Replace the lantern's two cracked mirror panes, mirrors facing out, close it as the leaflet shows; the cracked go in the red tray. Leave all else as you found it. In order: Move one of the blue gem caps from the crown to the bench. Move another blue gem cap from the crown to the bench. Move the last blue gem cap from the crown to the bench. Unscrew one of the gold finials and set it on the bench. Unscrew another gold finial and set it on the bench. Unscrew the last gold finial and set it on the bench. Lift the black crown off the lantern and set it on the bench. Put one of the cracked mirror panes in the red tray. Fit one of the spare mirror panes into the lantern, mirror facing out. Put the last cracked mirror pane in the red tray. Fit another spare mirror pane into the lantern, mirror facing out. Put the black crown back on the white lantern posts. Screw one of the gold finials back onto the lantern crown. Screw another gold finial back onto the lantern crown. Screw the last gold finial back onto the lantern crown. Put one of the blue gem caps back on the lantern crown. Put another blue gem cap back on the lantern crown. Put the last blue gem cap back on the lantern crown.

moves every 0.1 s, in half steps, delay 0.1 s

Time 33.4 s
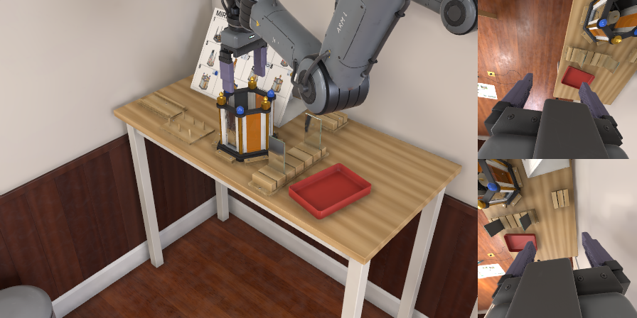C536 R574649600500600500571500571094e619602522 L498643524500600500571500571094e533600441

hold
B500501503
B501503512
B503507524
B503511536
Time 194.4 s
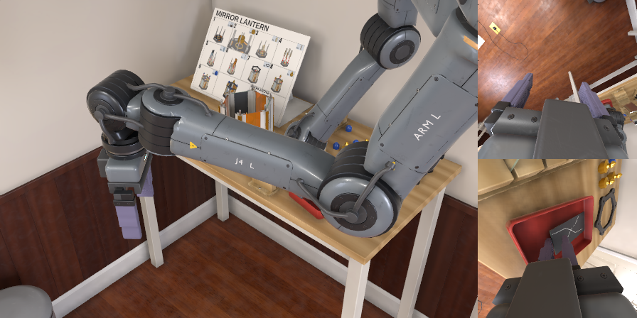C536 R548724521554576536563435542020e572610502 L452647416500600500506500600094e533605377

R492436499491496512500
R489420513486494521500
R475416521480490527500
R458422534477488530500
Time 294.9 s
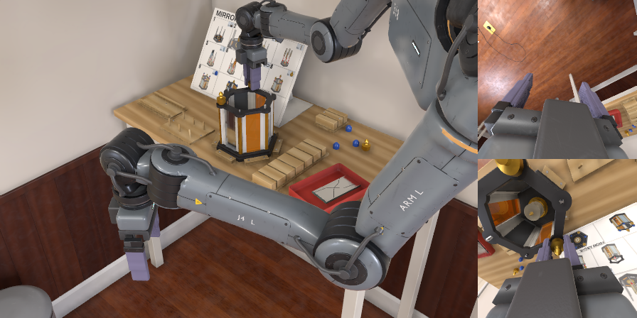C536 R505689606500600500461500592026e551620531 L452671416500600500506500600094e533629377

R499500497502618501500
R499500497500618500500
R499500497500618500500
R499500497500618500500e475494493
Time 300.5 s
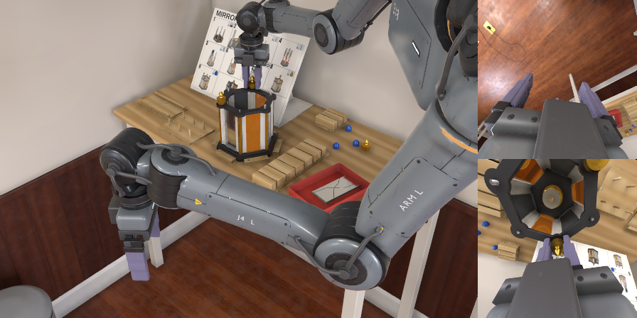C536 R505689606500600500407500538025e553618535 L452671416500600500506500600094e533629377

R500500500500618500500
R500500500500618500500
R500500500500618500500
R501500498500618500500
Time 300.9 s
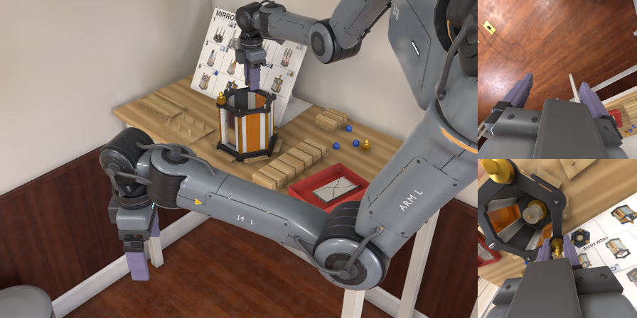C536 R505689606500600500472500596025e550621530 L452671416500600500506500600094e533629377

R501500498500618500500
R501500498500618500500
R501500498500618500500
R501500498500618500500e474492497
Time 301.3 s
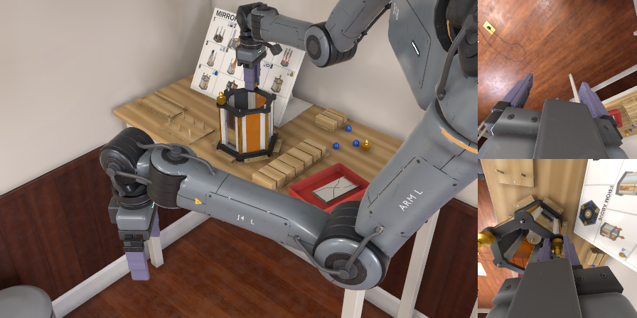C536 R505689607500600500557500582025e547621527 L452671416500600500506500600094e533629377

R499500497500618500500
R499500497500616500500
R499500497500618500500
R499500497500618500500
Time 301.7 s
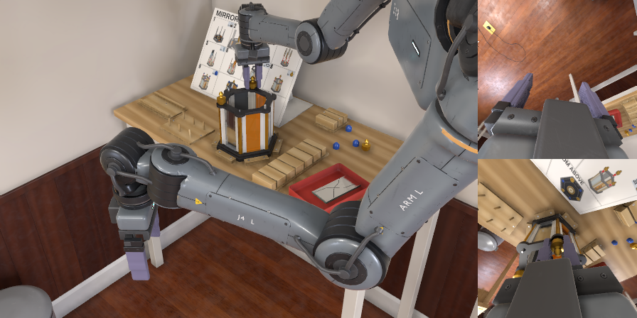C536 R505689607500600500600500507025e541619528 L452671416500600500506500600094e533629377

R499500497500618500500
R497500497500618500500
R497500497500610500512
R497500497499568502500
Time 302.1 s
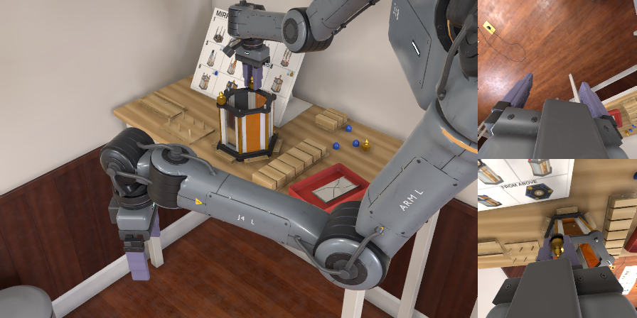C536 R506689607500600500568500426025e533613530 L452671416500600500506500600094e533629377

R497500497499524502500
hold
R500500500500492500500
R499500502500450500500
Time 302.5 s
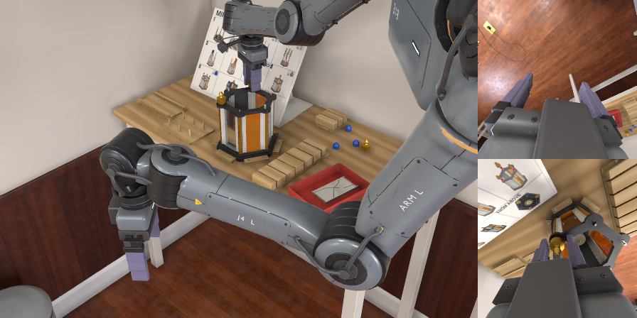C536 R505689606500600500542500409037e530611531 L452671416500600500506500600094e533629377

R499500502500406500500
R503500499500386500500
R501500498500384500500
R500502500500384500500
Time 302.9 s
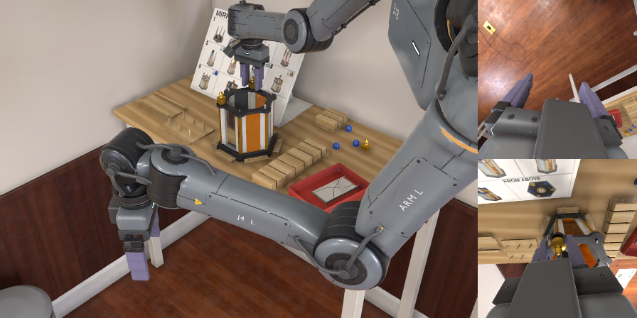C536 R505689606500600500586500449037e536615529 L452671416500600500506500600094e533629377

R499500502500384500500
R500500500500386500500
R500500500499384502500
R500500500499384502500
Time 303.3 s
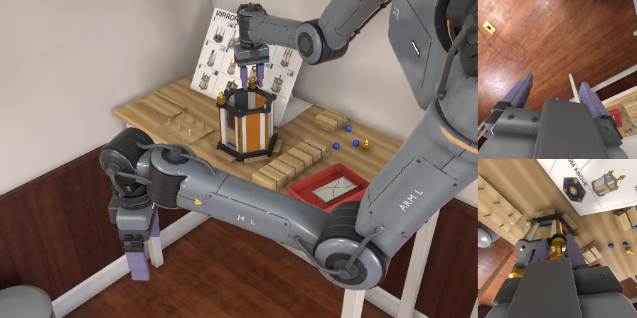C536 R505689606501600500593499536037e543620527 L452671416500600500506500600094e533629377

R500500500500384500500
R500502500500384500500
R500500500499386502500
R500498500499386502500
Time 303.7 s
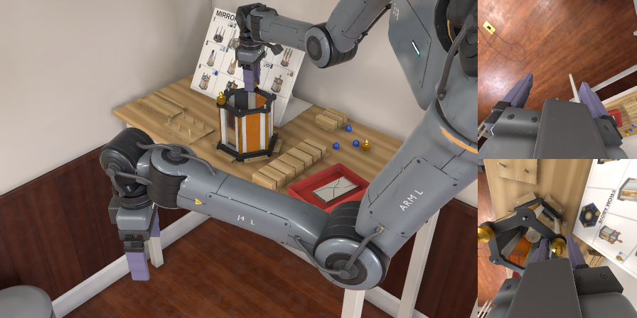C536 R505690606501600500530500595037e548621527 L452671416500600500506500600094e533629377

R499498502500384500500
R499500502500384500500
R500502500500384500500
R500500500500384500500
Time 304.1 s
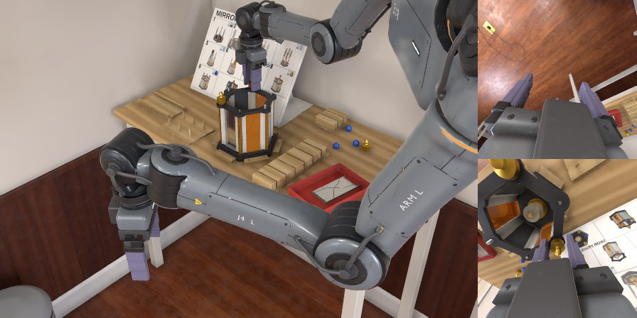C536 R505689606500600500445500583037e551620531 L452671416500600500506500600094e533629377

R500500500498384499500e507482528
R500498500497386501500
R498500499497394501500
R500500500500434500500
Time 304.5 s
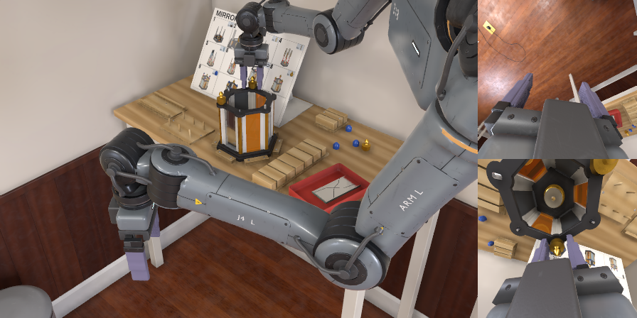C536 R505689606500600500400500509037e553616537 L452671416500600500506500600094e533629377

R500500500500478500500
R501500498
hold
R499500502499502502497
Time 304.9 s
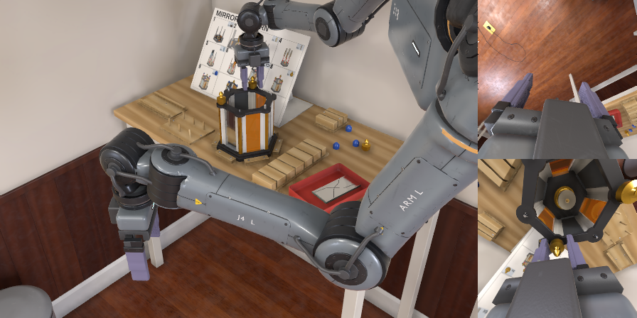C536 R505690606500600500402500479037e554614540 L452671416500600500506500600094e533629377

R500500500500500500497
R500500500500500500500
R500500500500500500497
hold
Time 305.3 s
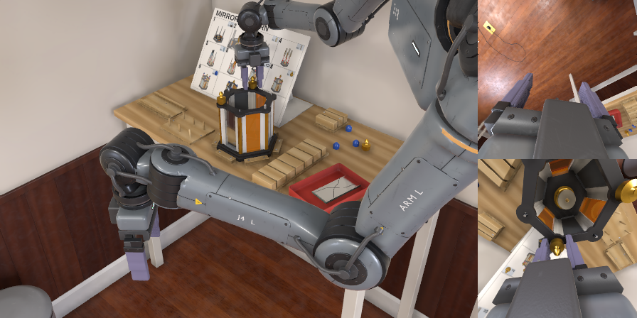C536 R505689606500600500402500480034e554614540 L452671416500600500506500600094e533629377

R500500500500500500497
R500500500
R500500500500500500497
hold
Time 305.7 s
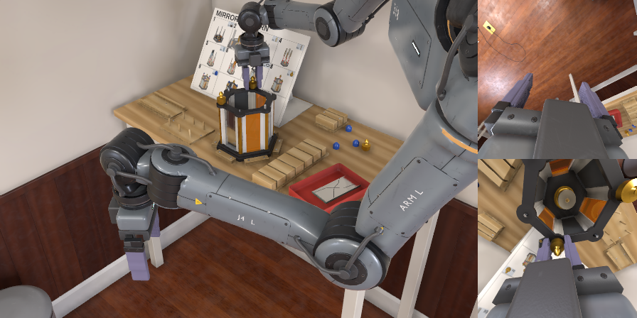C536 R505689606500600500402500480028e554614540 L452671416500600500506500600094e533629377

R498500499500500500497
hold
R498500499500500500497
R498500499500508500497
R498500499500550500497
R498500499500594500497
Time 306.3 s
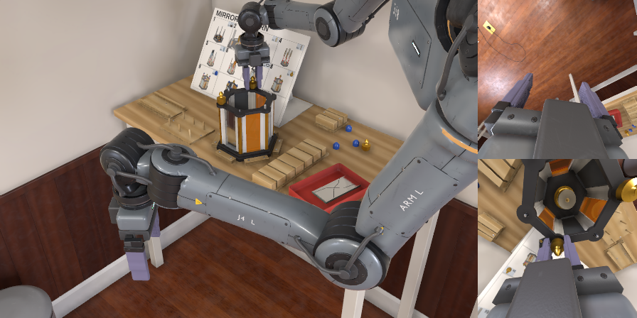C536 R506689606500600500402500482026e554614540 L452671416500600500506500600094e533629377

R498500499500614500497
R498500499500618500497
R498500499500620500500
R498500499500618500500
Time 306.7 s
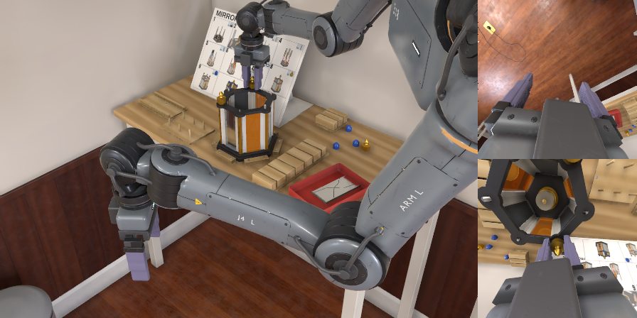C536 R505689606500600500418500557026e552619534 L452671416500600500506500600094e533629377

R498500499500618500500
R498500499502618501500
R498500499502618501500
R499500497499618502500
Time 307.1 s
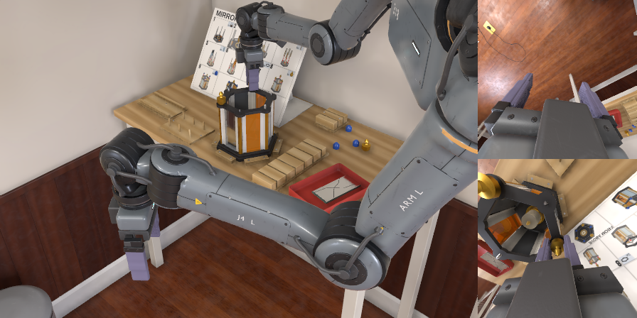C536 R505690606500600500493500600026e550621529 L452671416500600500506500600094e533629377

R499500497499618502500
R499500497500620500500e474492495
R499500497500618500500
R499500497499618502500
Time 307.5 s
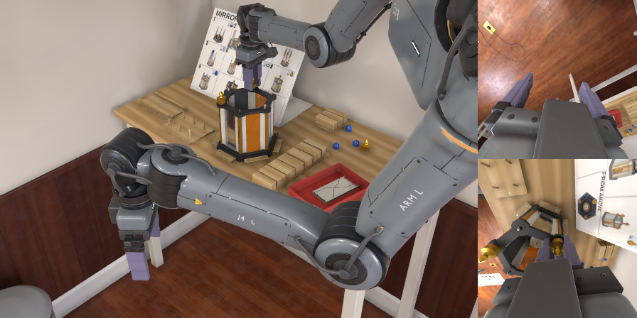C536 R505690607500600501574499568026e546621527 L452671416500600500506500600094e533629377

R499500497499618502500
R499500497498620499500
R498500499498620499500
R498500499500618500500
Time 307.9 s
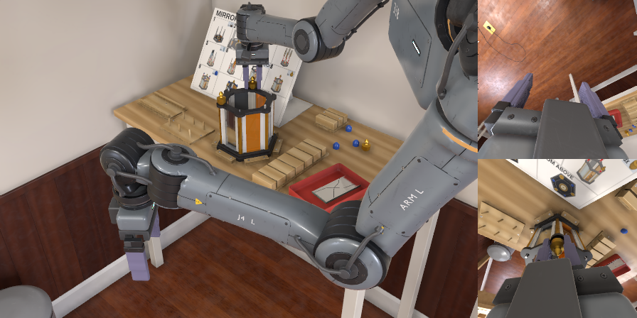C536 R506690606500600500599500485026e539618528 L452671416500600500506500600094e533629377

R498500499500618500500
R498500499499612502513
R498500499500570500500
hold
